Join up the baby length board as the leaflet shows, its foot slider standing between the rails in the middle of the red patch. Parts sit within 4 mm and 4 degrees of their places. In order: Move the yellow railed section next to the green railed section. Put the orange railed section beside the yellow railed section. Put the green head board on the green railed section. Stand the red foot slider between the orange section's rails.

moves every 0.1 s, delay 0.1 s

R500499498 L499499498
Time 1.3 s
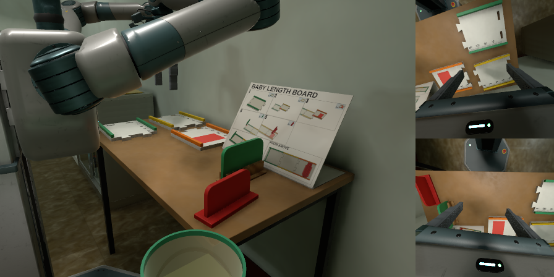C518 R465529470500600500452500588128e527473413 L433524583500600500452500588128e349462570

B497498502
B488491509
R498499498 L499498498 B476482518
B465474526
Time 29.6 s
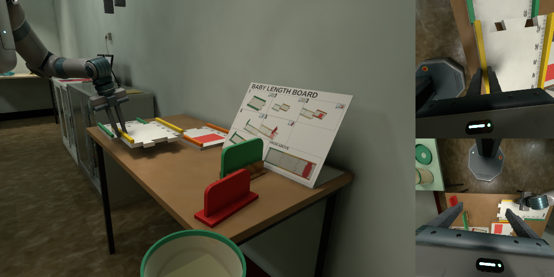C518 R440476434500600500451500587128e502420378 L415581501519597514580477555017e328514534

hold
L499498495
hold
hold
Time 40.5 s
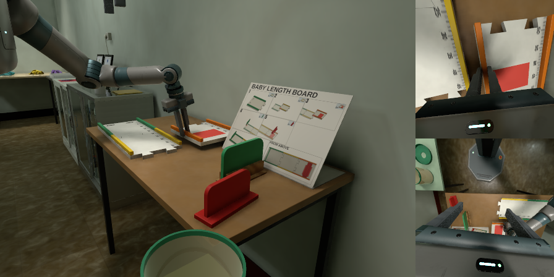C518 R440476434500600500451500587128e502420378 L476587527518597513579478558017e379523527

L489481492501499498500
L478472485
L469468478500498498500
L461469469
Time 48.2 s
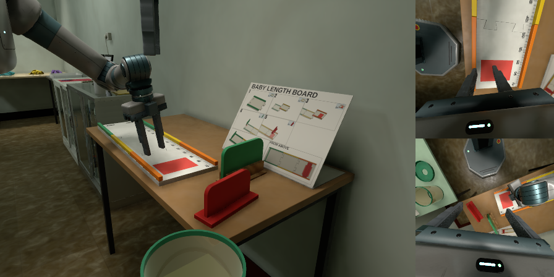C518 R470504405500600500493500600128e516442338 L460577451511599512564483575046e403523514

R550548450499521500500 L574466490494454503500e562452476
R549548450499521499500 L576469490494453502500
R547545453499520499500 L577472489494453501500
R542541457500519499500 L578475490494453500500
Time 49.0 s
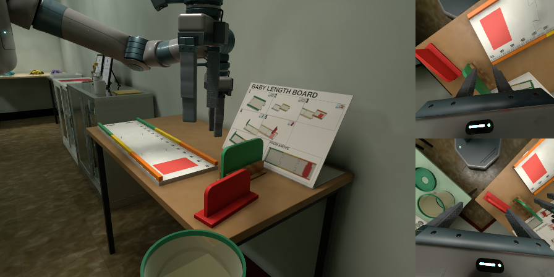C518 R499532378499600500533500594128e508463294 L512560444498600502463497593046e441501487

L555503494498467497500
L539505496499476497500
L525504498500485497500
hold
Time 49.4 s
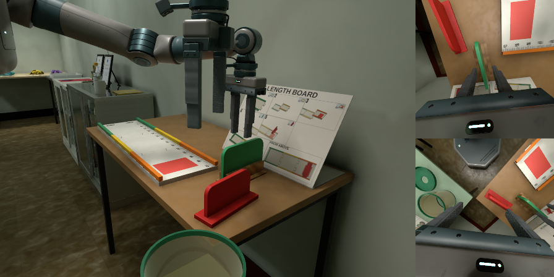C518 R500533377500600500534500594128e507463293 L527561442499600500437499578046e448497475

hold
hold
hold
hold
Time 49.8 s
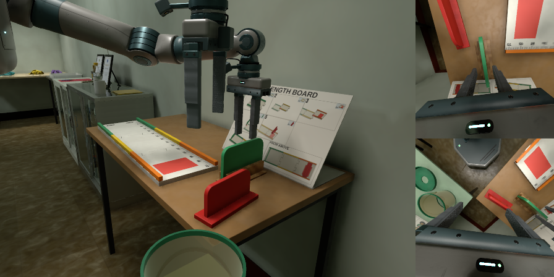C518 R500533377500600500534500594128e507463293 L529562442500600500434500575046e449497472

L498499501500500500500
hold
R497498500
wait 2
R498498501
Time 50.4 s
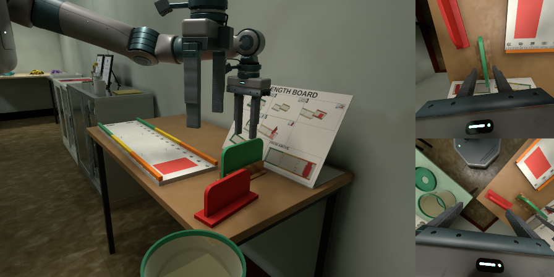C518 R500532377500600500534500594128e507463293 L529562442500600500434500575046e449497472

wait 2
L497510499
L496521498500499500500
L496531498
L497533499
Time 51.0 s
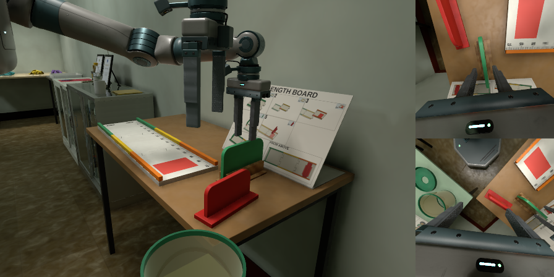C518 R500532377500600500534500594128e508463293 L529564442500600500434500575046e449498472

L498529500e498508491
L498523500
L498515500
L498509500
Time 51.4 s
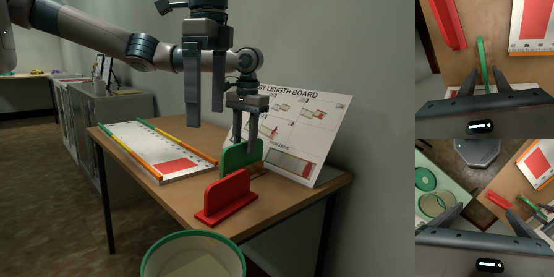C518 R500532377500600500534500594128e508463293 L529574442500600500433500574046e448502469

L498504500
hold
hold
L498499500500500500460
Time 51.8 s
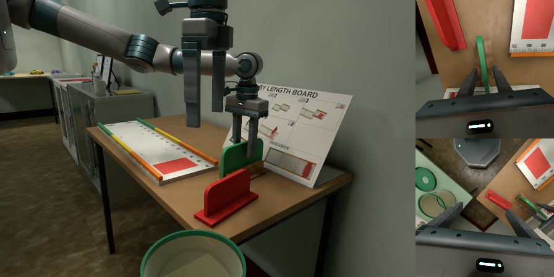C518 R500532377500600500534500594128e508463293 L529577441500600500433500574046e448502469

L498499500500500500460
L498499500500500500466
hold
L498498501
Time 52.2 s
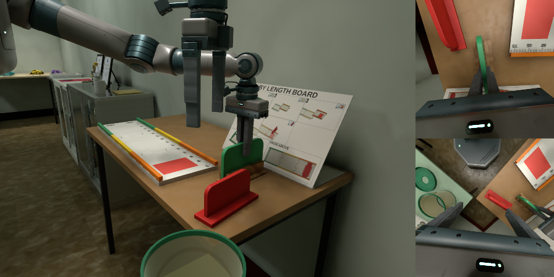C518 R500532377500600500534500594128e508463293 L529577441500600500433500574011e448502468

L498492501
L498485501
L499476500
L498472500
L499474500
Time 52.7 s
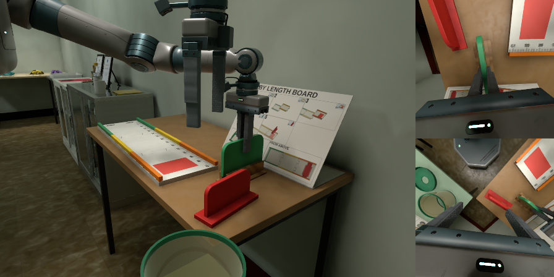C518 R500532377500600500534500594128e508463293 L529573442500600500433500574011e448502470

L498480501
hold
hold
L498497500
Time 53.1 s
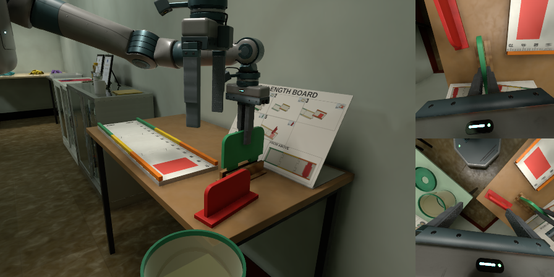C518 R500532377500600500534500594128e508463293 L529567442500600500433500574011e448499471

hold
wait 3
L497498501
L496498502
hold
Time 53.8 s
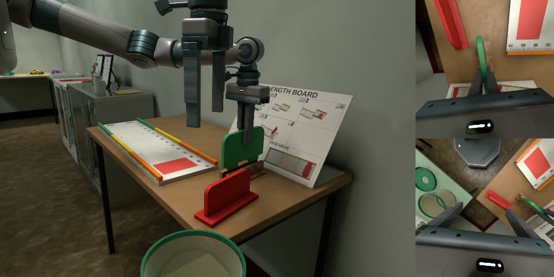C518 R500532377500600500534500594128e508463293 L529567441500600500433500574011e448499471

hold
hold
hold
L491497507
L483494515499501499500
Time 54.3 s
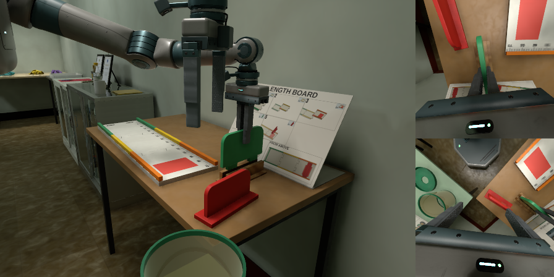C518 R500532377500600500534500594128e508463293 L528567442500600500433500574011e448499472

L472492527
L463490537e474511551
Re500497499 L455490544e468510557
L450490549500501501500
